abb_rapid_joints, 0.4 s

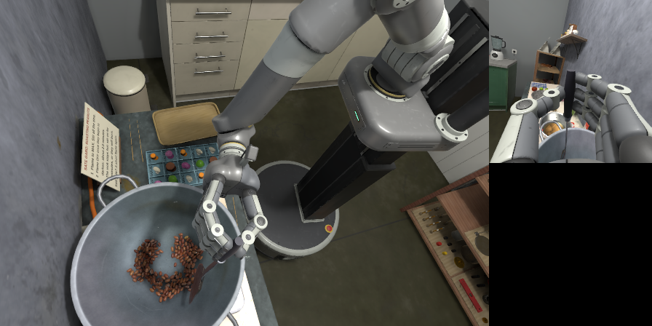R joints -26 49 -11 115 -22 -116 135, 545 408 477, 14 99 9, 97 -15 20, 10, tips 0 -19 176, 30 14 177, 0 14 177, -30 13 178. Torso joints 955. Base. Camera 615 505 950, -21 -47 -86, -98 11 18
MoveAbsJ [-26.1,49.3,-10.5,114.7,-21.5,-116.0,135.2], vmax, fine, tool0;
g_MoveTo 9.7;
Set_thumb [0.0,-19.3,175.8];
Set_index [30.3,14.4,177.3];
Set_middle [0.0,13.7,176.9];
Set_ring [-30.3,13.2,177.5];
Set_torso [954.8];
Set_base [0.0,0.0,0.0];

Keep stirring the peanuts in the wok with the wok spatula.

MoveAbsJ [-20.9,52.9,-3.0,113.6,-17.7,-123.4,136.3], vmax, fine, tool0;
g_MoveTo 0.0;
Set_thumb [0.0,8.7,162.8];
Set_index [30.3,-1.2,170.6];
Set_middle [0.0,-3.9,169.2];
Set_ring [-30.3,-0.2,171.9];
